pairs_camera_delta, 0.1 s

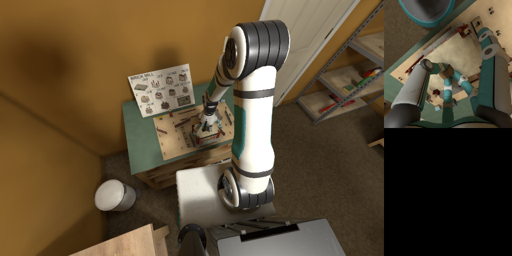R 88 -6 916, -1 54 84, -33 -80 50, 15, tips 0 -17 146, 89 -29 145, 9 12 146, -9 12 146, -89 -29 145. Base. Camera 920, 0 -51 -86

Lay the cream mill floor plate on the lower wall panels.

position x=-1 y=+2 z=+0 rotation rx=+1.5 ry=+0.7 rz=-0.4 grip=-15 thumb thumb_x=+0 thumb_y=+14 thumb_z=-8 index index_x=+0 index_y=+0 index_z=+0 middle middle_x=-2 middle_y=-12 middle_z=-7 ring ring_x=+2 ring_y=-11 ring_z=-6 little little_x=+0 little_y=+0 little_z=+0 | base forward=+0 left=+0 turn_left=+0.0
